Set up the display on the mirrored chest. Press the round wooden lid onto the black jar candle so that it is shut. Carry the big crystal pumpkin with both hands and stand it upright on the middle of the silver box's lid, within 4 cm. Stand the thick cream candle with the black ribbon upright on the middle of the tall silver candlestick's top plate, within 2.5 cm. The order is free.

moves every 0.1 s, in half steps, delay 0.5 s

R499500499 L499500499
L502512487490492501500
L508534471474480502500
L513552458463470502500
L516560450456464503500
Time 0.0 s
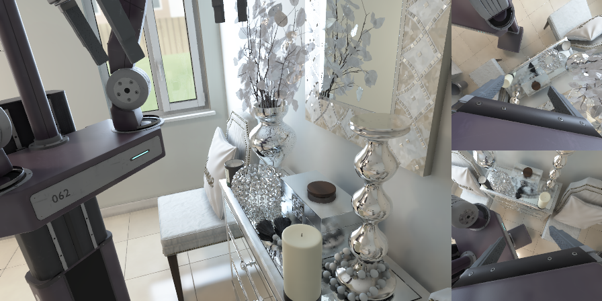C522 R450508380524594523573498432110e372457369 L502495460500600500551500586110e448459451

L517564445455462504500
L520566445456460506500
L523570446459456509500
L524572447460454510500
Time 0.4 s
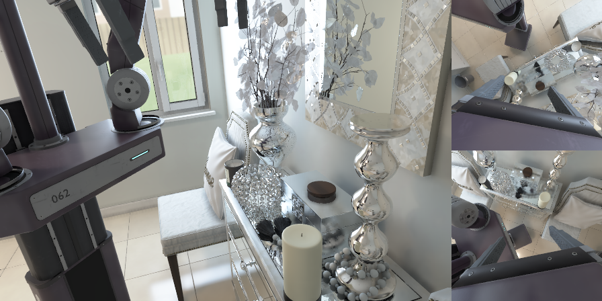C522 R450508380524594523573498432110e372457369 L503502454500599485540514590110e446458452

L526576448463452513500
L527580450466452516500
L526584451471452519500
L526588454474450522500
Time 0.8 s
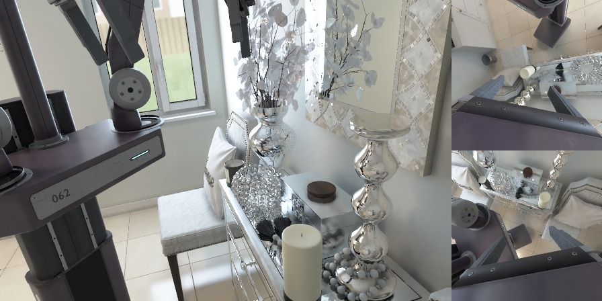C522 R450508380524594523573498432110e372457369 L508516444504589455512544589110e445458454

L524588456475450523500
L524588458477450525500
L523588460478450526500
L521590461481452529500
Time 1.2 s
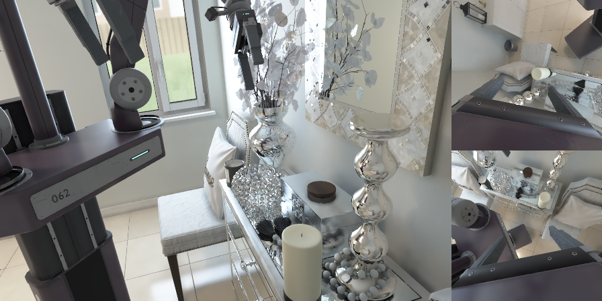C522 R450508380524594523573498432110e372457369 L513533433513577437477564573110e448459455

L520590462482452531500
L520588465481452532500
L517588468482452533500
L514588468482454533500
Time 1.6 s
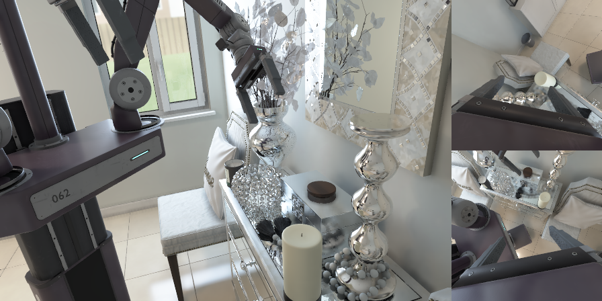C522 R450508380524594523573498432110e372457369 L519552424523568430443567547110e458463457

L512588469483454532500
L512588469482452533500
L511590471482452533500
L510590469482452531500
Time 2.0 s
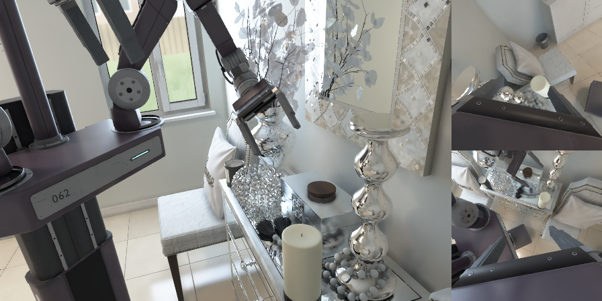C522 R450508380524594523573498432110e372457369 L523570417531565431417554513110e471470458

L508590471481452529500
L505590473479452528500
L502582476482454525500
L499572479485460519500
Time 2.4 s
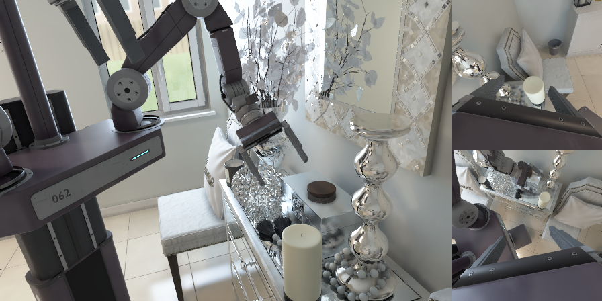C522 R450508380524594523573498432110e372457369 L525589411538564434408532477110e485483455

L499548484490472512500
L499522493
hold
hold
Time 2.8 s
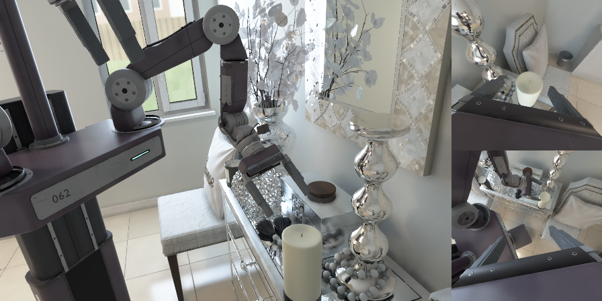C522 R450508380524594523573498432110e372457369 L527608406546564439417507444110e496500447

R497498500
hold
hold
hold
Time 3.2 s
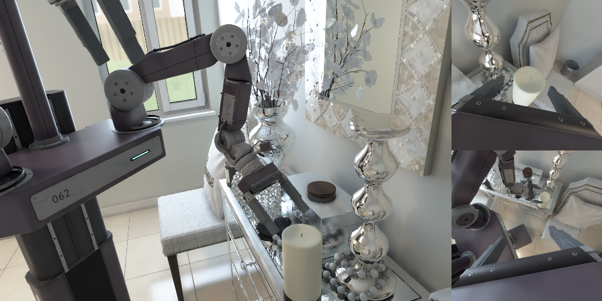C522 R450508380524594523573498432110e372457369 L527615404550564442425500434110e498507443

hold
hold
L497496497
hold
hold
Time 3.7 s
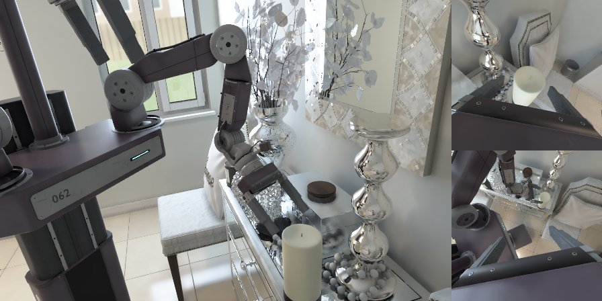C522 R450508380524594523573498432110e372457369 L527614404550564442424500435110e498507443

L499502499
L503514489
L509530475
L515546467500498500500
L518554464
L521552467
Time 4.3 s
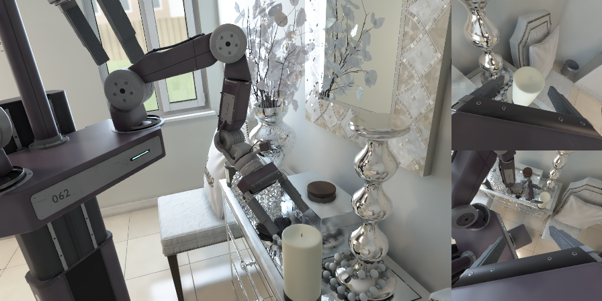C522 R450508380524594523573498432110e372457369 L527614404550564442424500435110e498507442

L521546472
L516538479
L510528485
L504514493
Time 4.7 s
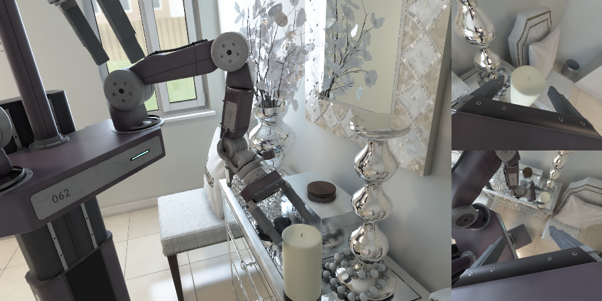C522 R450508380524594523573498432110e372457369 L529622398550564442425500434110e499516436

hold
hold
hold
hold
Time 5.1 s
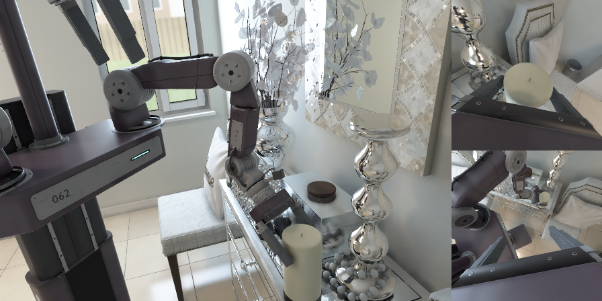C522 R450508380524594523573498432110e372457369 L534631393550564442425500434110e499524432

L499500499500500500462
hold
hold
hold
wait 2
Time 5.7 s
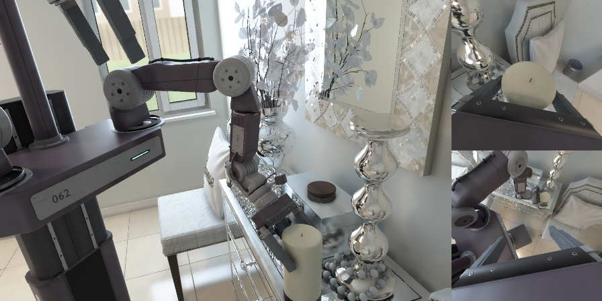C522 R450508380524594523573498432110e372457369 L534633392551564443425500434110e499525431

L497498500
hold
hold
hold
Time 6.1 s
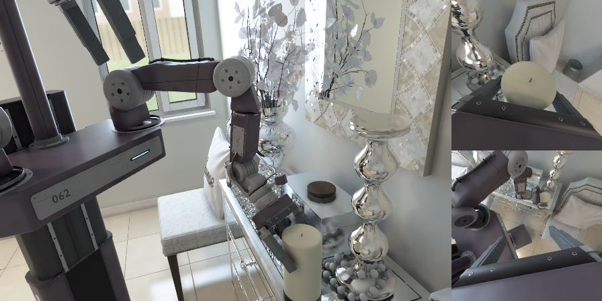C522 R450508380524594523573498432110e372457369 L534633392551564443425500434094e499525431

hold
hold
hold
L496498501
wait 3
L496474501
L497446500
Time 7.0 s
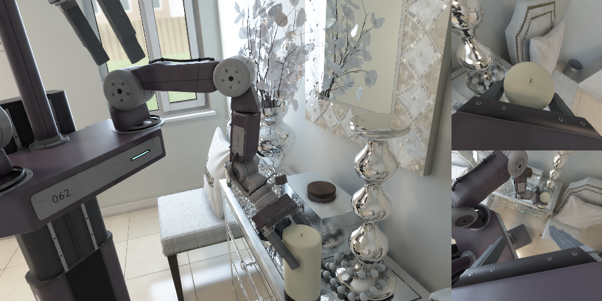C522 R450508380524594523573498432110e372457369 L534633392551564442425500434087e499525431

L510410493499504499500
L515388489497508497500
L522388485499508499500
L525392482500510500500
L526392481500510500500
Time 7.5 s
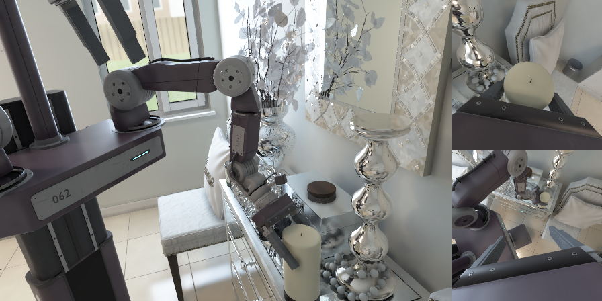C522 R451508380524594523573499432110e372457369 L533631393550566443425499434087e499520431

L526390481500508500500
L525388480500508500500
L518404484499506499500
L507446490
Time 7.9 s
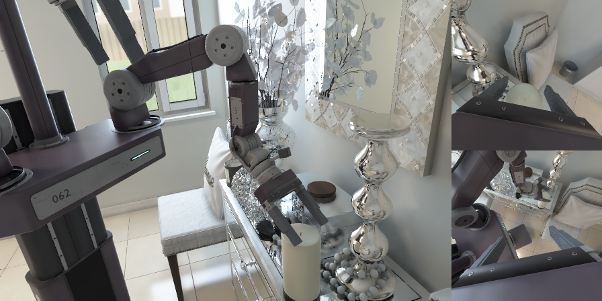C522 R450508380524594523573498432110e372457369 L537609390548564440422500437091e494500433

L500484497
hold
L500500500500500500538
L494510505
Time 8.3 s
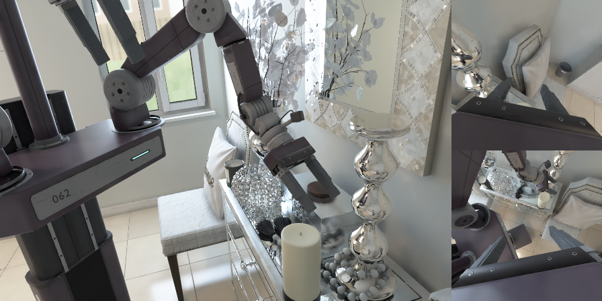C522 R451508380524594523573499432110e372457369 L543586386544565438418500442072e485484435

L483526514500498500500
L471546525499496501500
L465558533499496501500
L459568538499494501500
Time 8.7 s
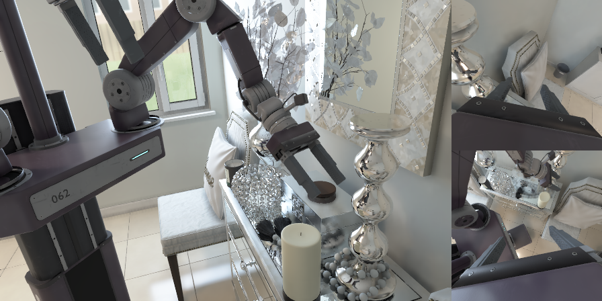C522 R450508380524594523573498432110e372457369 L543583386544564437418500443072e484483436

L456574541500492500500
L456572538500492500500
L458566537501492499500
L461556531503494500500
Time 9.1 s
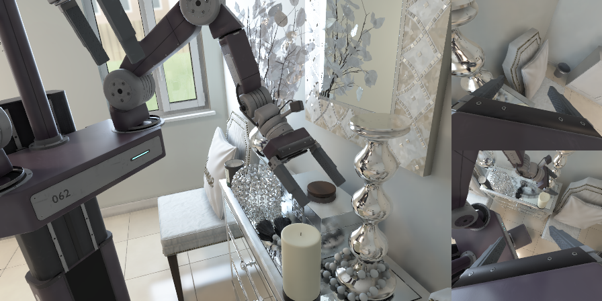C522 R450508380524594523573498432110e372457369 L540590389545564438419499441110e488487437

L467546526503494500500
L475532518501496499500
hold
hold
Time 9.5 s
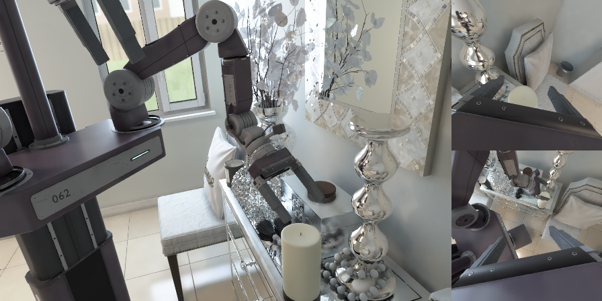C522 R450508380524594523573498432110e372457369 L531605398548564440422499437110e495499440

hold
hold
hold
L499502499
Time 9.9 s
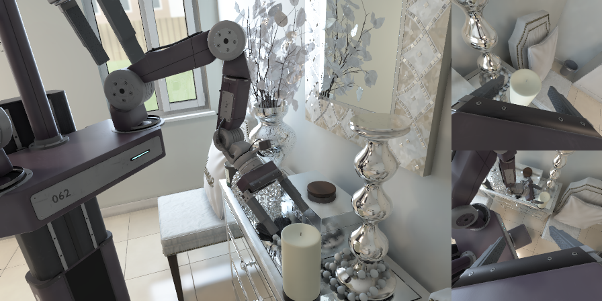C522 R450508380524594523573498432110e372457369 L525613402550564442425500434110e498507441

L506520492
L513542485
L521560478
L523568475
L522566474
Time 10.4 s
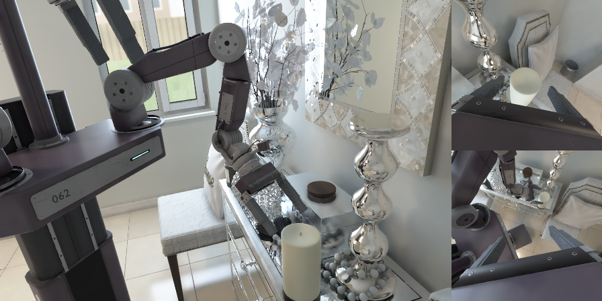C522 R450508380524594523573498432110e372457369 L526614402550564442425500434110e498507441

L519560474
L516548479
L512536483
L506518492
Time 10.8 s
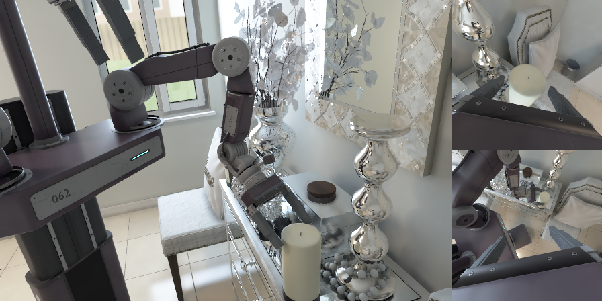C522 R450508380524594523573498432110e372457369 L530625398550564442424500435110e500518437

hold
hold
L497498500500498500462
hold
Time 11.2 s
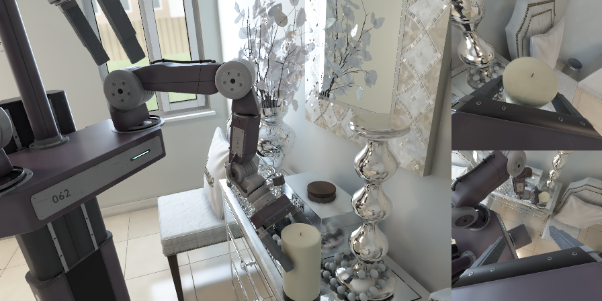C522 R450508380524594523573498432110e372457369 L534636394550564442424500434110e500529433

L497498500500500500500
L500498500
hold
hold
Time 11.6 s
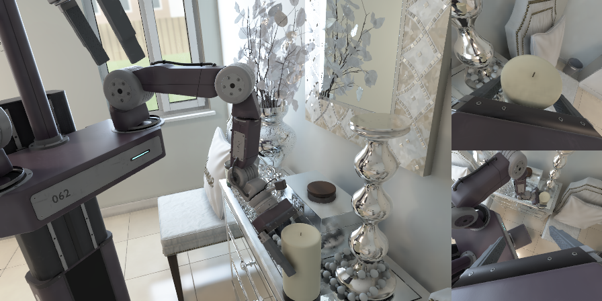C522 R450508380524594523573498432110e372457369 L534637393551564442425500434110e500529432

hold
hold
hold
L500494500
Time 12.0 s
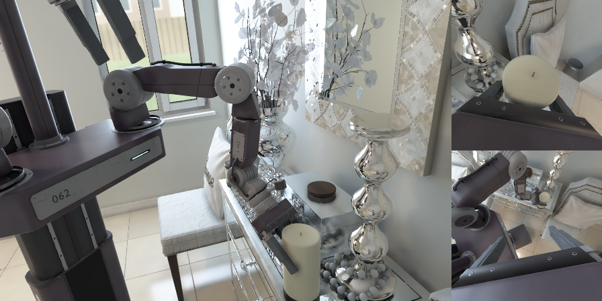C522 R450508380524594523573498432110e372457369 L534637393551564442425500434087e500530432

L500488500
L500478500
L497468500
L494462500
L493458501
L496468501
hold
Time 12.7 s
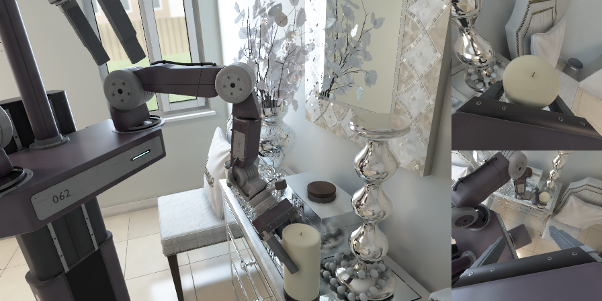C522 R451508380524594523573499432110e372457369 L534636393550565443425500434087e500528432

hold
hold
hold
hold
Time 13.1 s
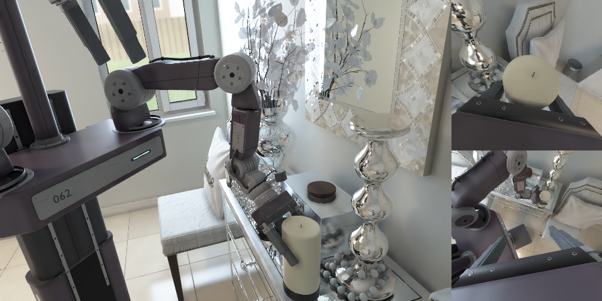C522 R450508380524594523573498432110e372457369 L534630393550565443425500434087e500522433

L493490501
hold
hold
hold
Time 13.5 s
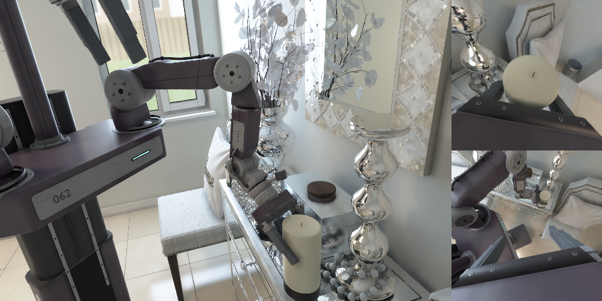C522 R451508380524594523573499432110e372457369 L534630393550564442425500434087e500522433

L497468500
L499440501
L504410502499502499500
L508392503499504499500
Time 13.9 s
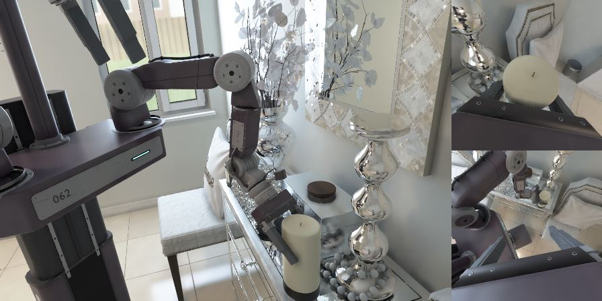C522 R451508380524594523573498432110e372457369 L534630393550564442425500434087e500522433

L514380503499506499500
L517376506499506496500
L518376508499504496500
L517376506499504496500
L515376508
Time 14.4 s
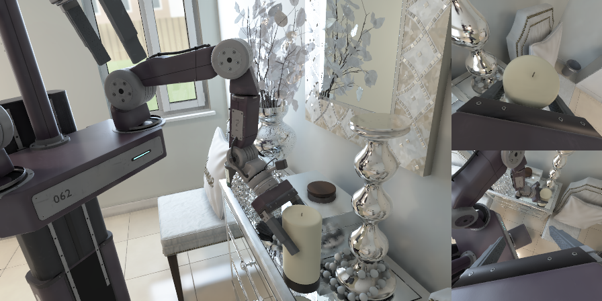C522 R451508380524594523573499432110e372457369 L535618394549565442424499435087e497507434

L514376509
L511376506
L510374507497498497500
L510372507497496497500
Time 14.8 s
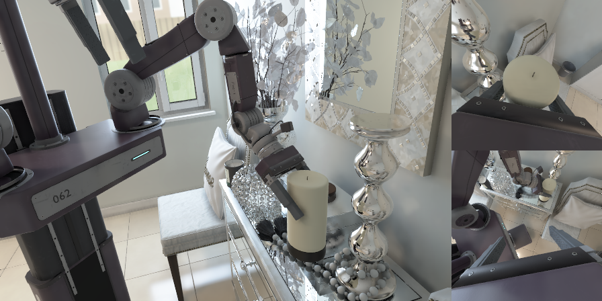C522 R451508380524594523573499432110e372457369 L539594395547565441422499438087e487486439

L508372509499494496500
L508374509499492496500
L510374507499488496500
L514374509499486496500
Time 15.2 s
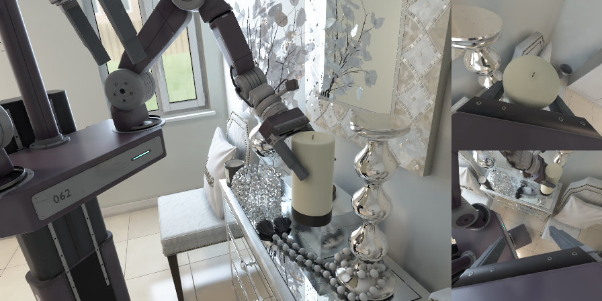C522 R451508380524594523573499432110e372457369 L542570397546565440421499438087e473471443

L518376508499486496500
L527388508497484497500
L531404507497484497500
L521438505499488496500
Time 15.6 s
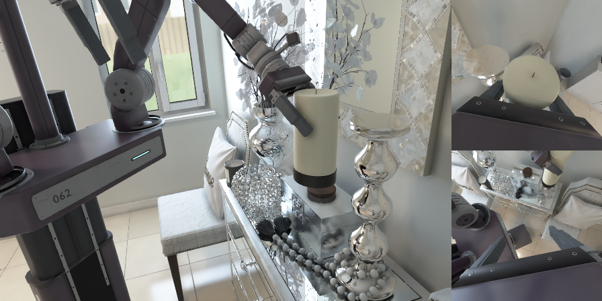C522 R451508380524594523573499432110e372457369 L544546398549565442424499435087e458462445

L507470502
hold
hold
hold
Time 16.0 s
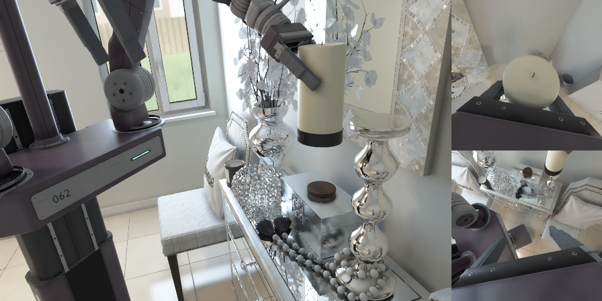C522 R451508380524594523573498432110e372457369 L548525400554566448431499427087e451460445

L518478505499494499500
L545466507499488499500
L570460511501482499500
L582462511500476497500
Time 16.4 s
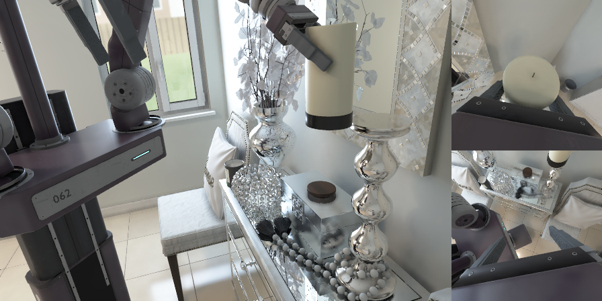C522 R451508380524594523573499432110e372457369 L551520400557565450434500425087e451459445

L587470511499474496500
L582480511497476497500
L565496511499480496500
L544508509499484496500
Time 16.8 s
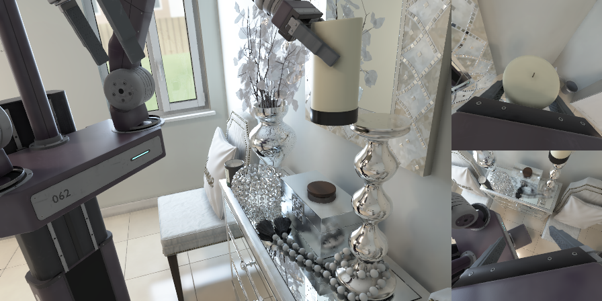C522 R450508380524594523573498432110e372457369 L557517401559565453438499421087e456462444

L517518503499490496500
L499518501
L489516500
L489508500
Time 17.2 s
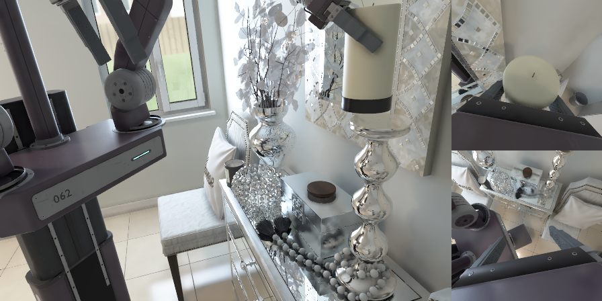C522 R451508380524594523573498432110e372457369 L576514404567565464453499412087e469468441

L492504500
L494502500
hold
hold
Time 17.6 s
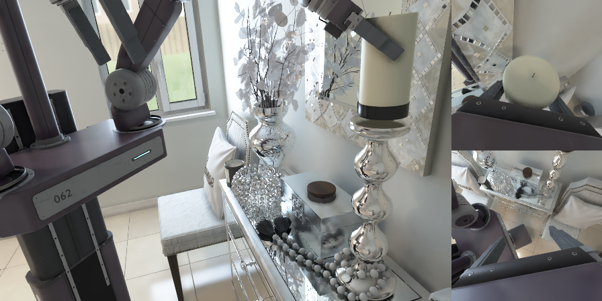C522 R451508380524594523573498432110e371457369 L582520404570564468458500409087e471470440

hold
L496492501
hold
hold
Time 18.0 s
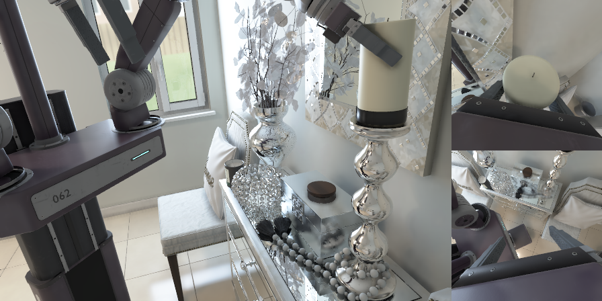C522 R450508380524594523573498432110e372457369 L581522404570564468458500409087e471470440

hold
hold
L493490501500500500500
hold
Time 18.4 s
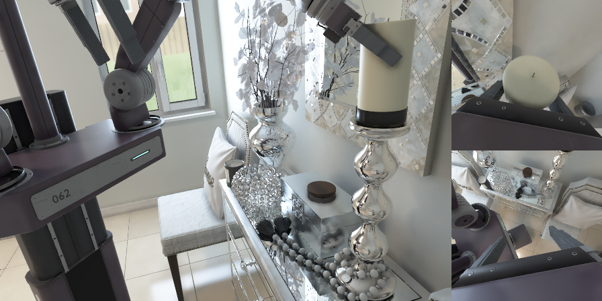C522 R451508380524594523573499432110e372457369 L581522404570564468458500409087e471470440

hold
hold
hold
L493496498500500497523
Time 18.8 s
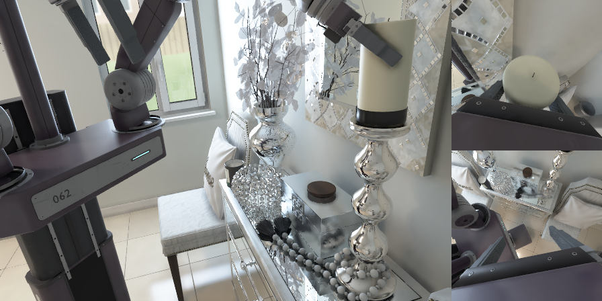C522 R451508380524594523573498432110e372457369 L581522405570564468458500409087e471470440

hold
hold
hold
L493498501
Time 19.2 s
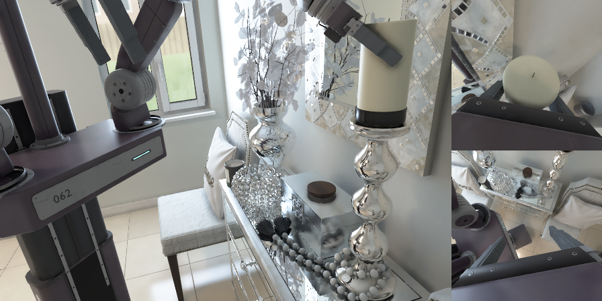C522 R451508380524594523573498432110e372457369 L581522405569565468458499409087e471470440

L478486509500502500500
L460468516
L440448523
L428440534
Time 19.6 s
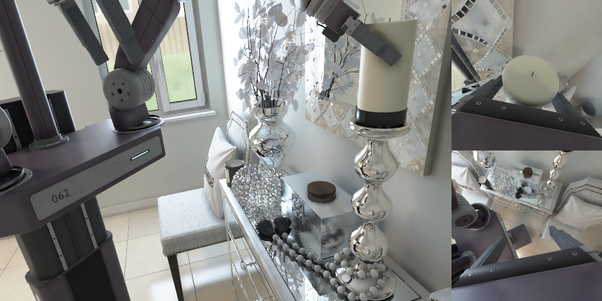C522 R450508380524594523573498432110e372457369 L581521405570564468458500409110e471470440

L425456551499496501500
L435486569497494500500
L455522581496490501500
L474550587496488501500
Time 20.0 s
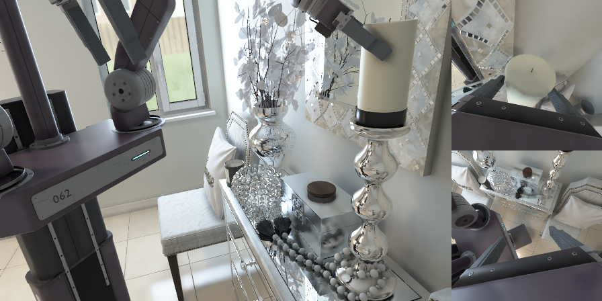C522 R451508380524594523573499432110e372457369 L574515408570563467458500409110e463465442

L486566584497486503500
L492572582497484503500
L492576579498482504500
L489574576501480504500
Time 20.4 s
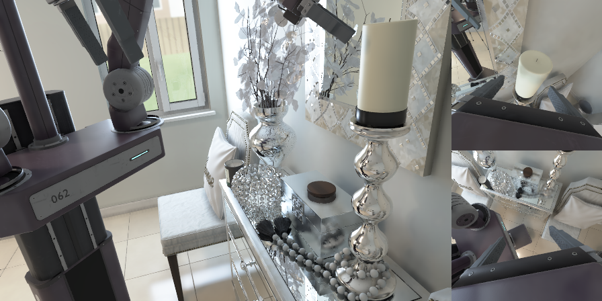C522 R450508380524594523573498432110e372457369 L561511421572562469461498408110e450459447

L491566569501482504500
L493552554501486504500
L493528528501492501500
hold
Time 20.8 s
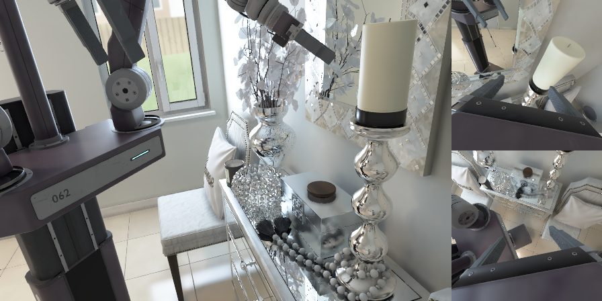C522 R450508380524594523573498432110e372457369 L559526438574563475472495404110e450459450

hold
L499498496
hold
R499502499 L499502499
